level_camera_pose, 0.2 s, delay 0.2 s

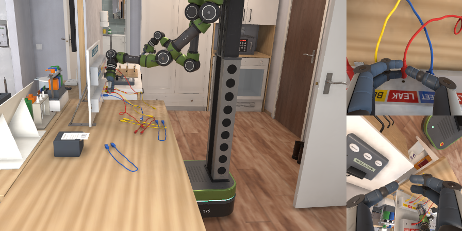R -199 396 2470, -19 94 -29, 84 0 -54, 21, tips 0 -20 130, 12 18 131, -12 19 131. L -383 521 1975, -5 100 0, 7 0 -100, 4, tips 0 11 128, 12 -11 130, -12 -11 130. Base. Camera 1429, 1 31 95, 100 -5 0
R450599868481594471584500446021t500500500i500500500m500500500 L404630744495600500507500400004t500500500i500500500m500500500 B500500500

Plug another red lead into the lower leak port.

L402631744494600500507500400000t500488493i500513492m500512493
